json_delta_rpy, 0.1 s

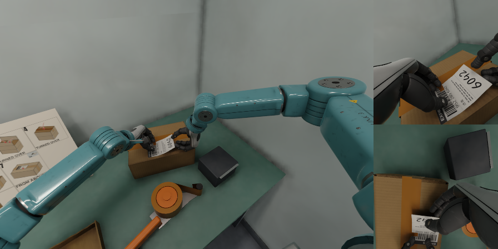R 550 -141 146, 58 62 -53, -36 -39 -85, 17, tips 15 31 124, 21 63 125, 4 62 126. L 585 -48 123, 1 -42 -91, -98 17 -9, 26, tips 15 -26 125, 21 -67 125, 4 -66 125. Base. Head -21 41. Camera 154 -31 587, 70 -27 -66, -37 -93 0

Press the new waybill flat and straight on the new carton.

{"right": {"position": {"x": 0.6, "y": -10.3, "z": 1.3}, "rotation": {"roll": 0.1, "pitch": 0.0, "yaw": -1.0}}, "left": {"grip": 0.29, "middle": {"middle_x": 0.7, "middle_y": -1.9, "middle_z": 0.1}}}
